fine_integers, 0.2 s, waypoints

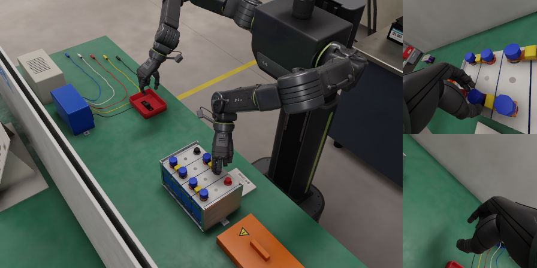R 467 -286 216, 0 0 -100, 100 1 0, 22, tips 12 15 105, 13 63 105, 5 36 62, -8 34 55, -18 33 50. L 460 100 156, -1 -2 -100, -68 -74 2, 32, tips 13 -17 104, 20 -62 105, 6 -62 105, -8 -34 55, -18 -33 50. Base. Camera 959 684 1055, -42 -57 -71, -80 60 0
46662,-28565,21619,22069,22343,10,2222,1239,1507,10455,1254,6345,10496,544,3633,6207,-824,3353,5549,-1801,3316,5014,46026,10037,15630,29087,-11329,-71,3189,1256,-1724,10449,1974,-6168,10536,578,-6177,10539,-822,-3403,5515,-1768,-3299,4980,0,0,0

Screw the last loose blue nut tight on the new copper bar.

46661,-28543,21640,22066,22349,20,2235,1248,1545,10454,1249,6347,10493,543,3635,6219,-826,3355,5550,-1747,3319,4950,46173,10257,15542,31059,-4620,6,3157,1247,-1737,10442,1973,-6175,10535,574,-6166,10531,-832,-3418,5429,-1746,-3292,4984,-4,-15,-5
